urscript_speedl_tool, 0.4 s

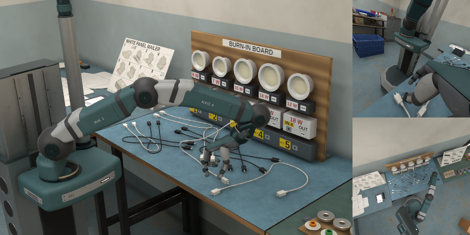R 81 743 1328, -20 91 -36, -87 0 48, 15, tips 15 26 124, 15 68 125, 6 43 75. Base. Camera 802, -2 38 93, 100 5 0

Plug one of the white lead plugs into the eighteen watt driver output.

speedl(in_tool([-0.009, -0.030, 0.086, -0.03, 0.00, 0.05]), a=5)
rq_move(216)
set_thumb([0.000, 0.000, 0.000])
set_index([0.000, 0.000, 0.000])
set_middle([0.000, 0.000, 0.000])
set_base([0.000, 0.000, 0.000])
